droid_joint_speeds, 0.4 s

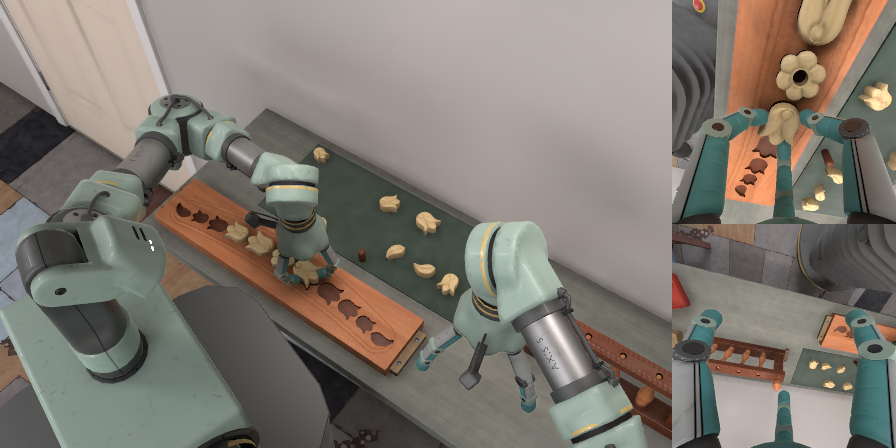R joints 98 42 -75 118 -124 132 120, 413 -183 251, 0 0 -100, 0 100 0, 142, tips 0 -82 147, 71 41 147, -71 41 147. L joints 62 47 -73 132 -149 123 104, 357 196 47, 0 0 -100, 42 91 0, 39, tips 0 28 146, 25 -14 146, -23 -13 146. Torso joints 262. Base. Camera 67 -439 1134, 29 51 -81, 82 -57 -7

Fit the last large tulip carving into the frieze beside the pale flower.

[0.00, 0.00, 0.00, 0.00, 0.00, 0.00, 0.00, 0.00, 0.000, 0.000, 0.000, 0.000, 0.000, 0.000, 0.000, 0.000, 0.000, -0.04, 0.00, -0.02, -0.02, -0.03, -0.04, 0.00, 0.74, 0.000, 0.010, 0.003, 0.013, -0.006, 0.004, -0.011, -0.005, 0.004, 0.000, 0.000, 0.000, 0.000]
